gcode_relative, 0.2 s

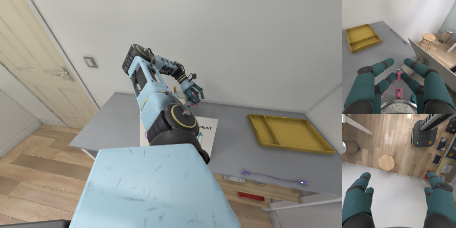R 328 -486 514, 0 0 -100, 0 100 0, 112, tips 19 -66 131, 19 66 131, -19 66 131, -19 -66 131. L 250 583 253, 57 -62 -54, -74 -67 -1, 19, tips 19 18 131, 19 -18 131, -19 -12 133, -19 12 133. Base. Head 86 46. Camera 56 81 671, 5 69 -72, 100 -7 0

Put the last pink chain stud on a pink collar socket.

T1 G91 G1 X0.1 Y0.3 Z0.1
T2 G91 G1 X-1.4 Y1.2 Z-1.5 A0.0 B0.0 C0.0 S19.7
